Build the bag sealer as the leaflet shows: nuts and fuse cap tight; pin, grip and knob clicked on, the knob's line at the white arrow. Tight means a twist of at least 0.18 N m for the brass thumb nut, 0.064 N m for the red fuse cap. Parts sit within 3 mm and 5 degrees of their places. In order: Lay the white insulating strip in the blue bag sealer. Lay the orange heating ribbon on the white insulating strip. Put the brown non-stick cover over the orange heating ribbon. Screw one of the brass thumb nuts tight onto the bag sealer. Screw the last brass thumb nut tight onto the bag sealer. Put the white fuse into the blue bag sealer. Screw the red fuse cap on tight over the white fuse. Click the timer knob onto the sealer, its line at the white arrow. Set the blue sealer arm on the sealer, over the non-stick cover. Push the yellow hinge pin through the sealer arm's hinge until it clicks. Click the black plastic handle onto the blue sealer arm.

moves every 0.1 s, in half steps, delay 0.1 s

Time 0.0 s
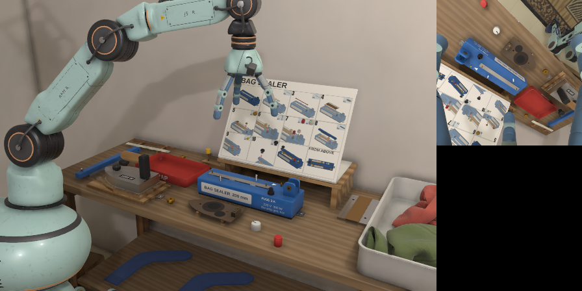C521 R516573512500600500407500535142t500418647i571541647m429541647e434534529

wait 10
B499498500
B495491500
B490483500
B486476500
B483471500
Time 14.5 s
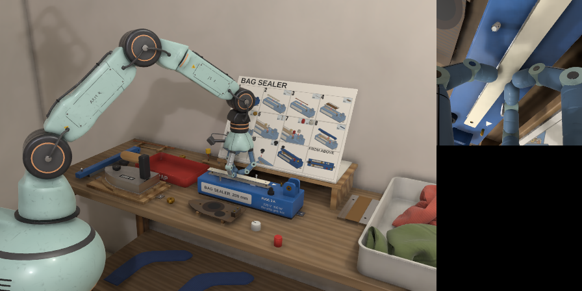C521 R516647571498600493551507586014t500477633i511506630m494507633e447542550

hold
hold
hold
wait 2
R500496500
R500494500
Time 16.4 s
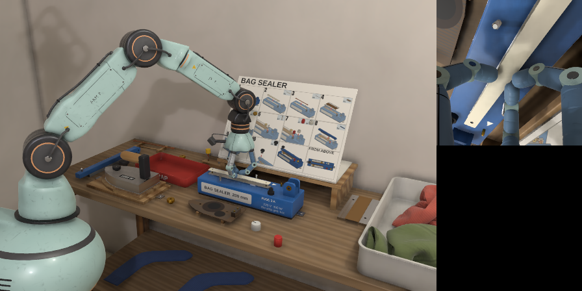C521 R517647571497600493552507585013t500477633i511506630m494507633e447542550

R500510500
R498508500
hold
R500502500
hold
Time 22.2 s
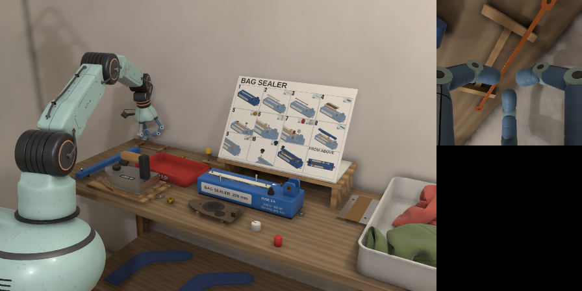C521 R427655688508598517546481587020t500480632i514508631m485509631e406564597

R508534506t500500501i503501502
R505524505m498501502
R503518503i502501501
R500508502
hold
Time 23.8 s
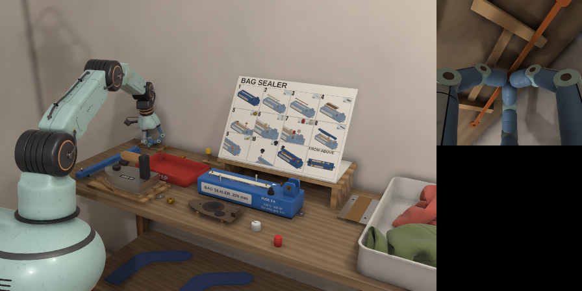C521 R429663689508598517546481587004t500488633i507505634m492505634e407570600

Rm505497497
Rt500504498
hold
hold
R502490498
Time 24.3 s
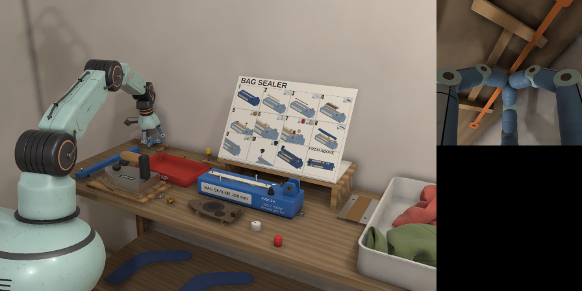C521 R429663689508598517546481587003t500489633i507505633m493505633e407570600

R503478493
R507466484500502500500
R513462468
R523458448
R531462429502502500500
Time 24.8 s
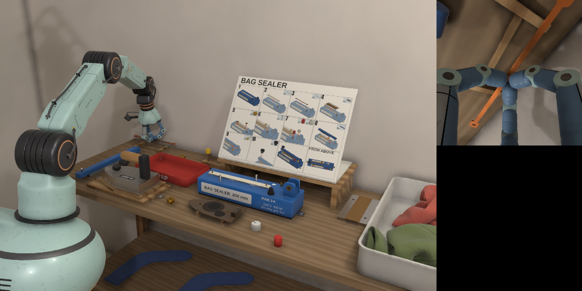C521 R431655684508598517547481586003t500489633i507505633m493505633e407563596

R540464413
R547468403
R554468397
R558470396498502498500
R561470400
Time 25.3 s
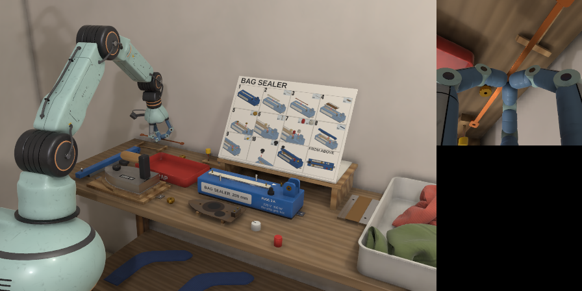C521 R444646659509598519547479586003t500489633i507505633m493505633e411541580

R565472401498502500500
R569474400
R572476401498502500500
R572480403
R572484403496502501500
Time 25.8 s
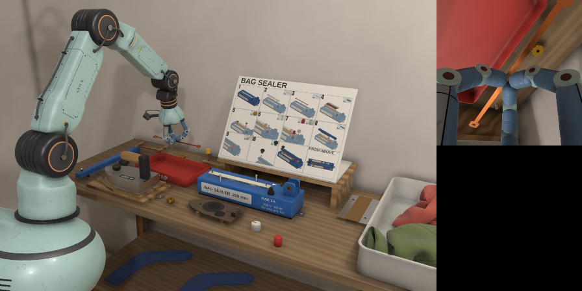C521 R462639631509598518549479585003t500489633i507505633m493505633e414529563

R576486402
R579490406
R581494407500502498500
R584498409
R586500410498502500500
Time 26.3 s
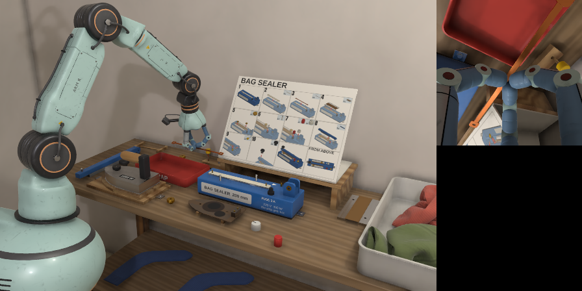C521 R483636605509598518550480584003t500489633i507505633m493505633e419525552

R587504412
R589506414
R587508416500500500500
R583514423
R575520432
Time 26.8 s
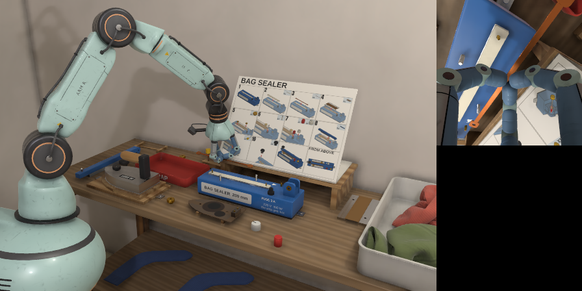C521 R506638581508598517551481584003t500489633i507505633m493505633e431528546

R553526453
R527528475
R510518491
hold
hold
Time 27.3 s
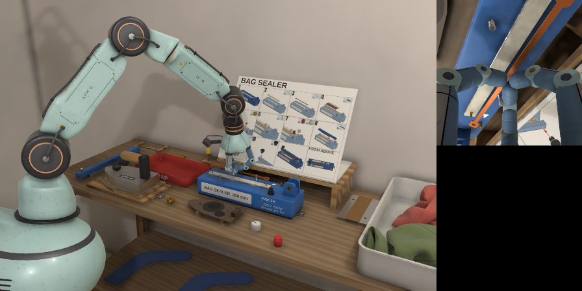C521 R516643572508598517551481584003t500489633i507505633m493505633e441533544

R498500500
hold
R499508496498500498500
R496514493497500497500
R496514493
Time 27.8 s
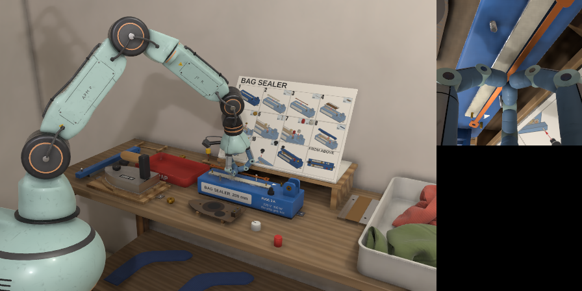C521 R516644571509598516550481584003t500489633i507505633m493505633e441533544

R499510496
R500506498
hold
hold
R500500500
R502504500
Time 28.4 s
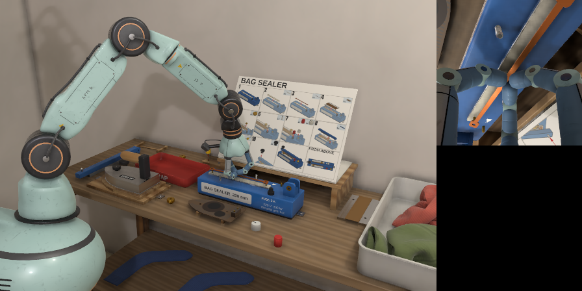C521 R515646570510598516550481584003t500489633i507505633m493505633e441534544

R502508500
R500508500
R500508500
R500508500
R500506500
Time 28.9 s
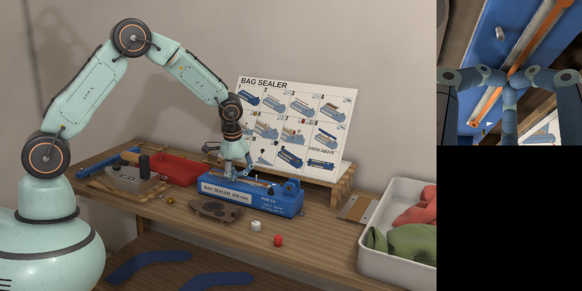C521 R516648570510598516550481584003t500489633i507505633m493505633e442534544

R500504500
hold
hold
Rm503497497
Rt500501499i499499498m501499498
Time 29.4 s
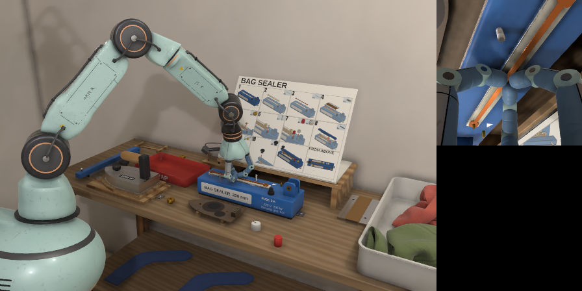C521 R516649570510598516550481584003t500489632i507505633m493505633e442535544

Rt500498499i503501499m496501499
Rt500496500i506503500m493503500
Rt500495501i507503501m493503501
Rt500495502m495503501
Rt500496502
